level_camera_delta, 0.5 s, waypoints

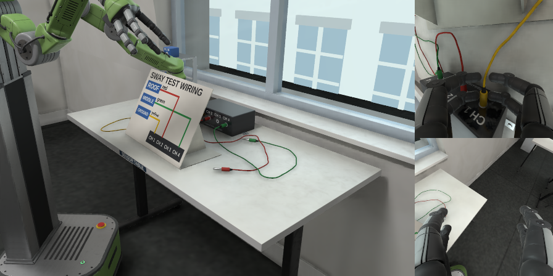R -143 147 946, 64 71 -30, -26 -18 -95, 126, tips 18 -74 147, 18 74 147, -18 74 147, -18 -74 147. L -55 571 1567, 37 82 -44, -53 57 62, 10, tips 18 15 130, 18 -12 129, -18 -15 130, -18 15 130. Base. Camera 609, 0 39 92, 100 0 0

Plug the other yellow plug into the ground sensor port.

R500500500r500500500 L500500500500500500513t500505501i500492501m500495501r500505501 B500500500
